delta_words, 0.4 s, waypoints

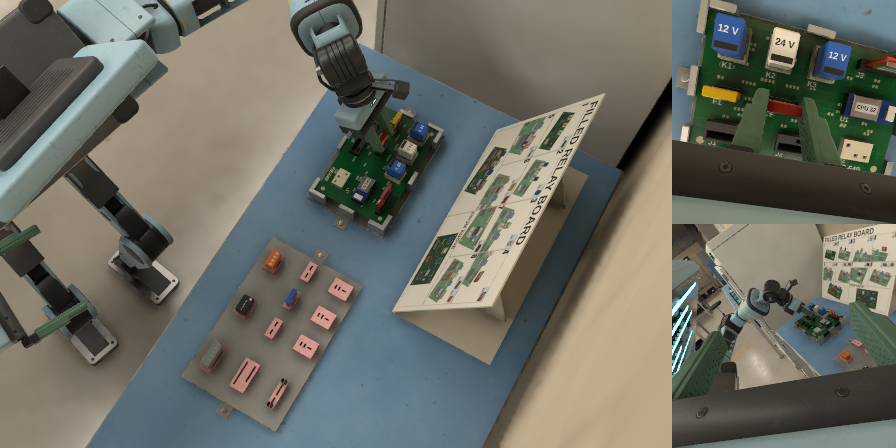R -375 1189 439, 81 7 58, 54 30 -79, 110. L 89 1520 821, 37 91 -21, -50 0 -87, 28. Base. Camera 1591, 0 92 39, 100 0 0

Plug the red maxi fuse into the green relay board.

R right 0 tipaway 0 L right 1 down 15 near 1 tipnear 1 tipright 1 close 9 B500501500
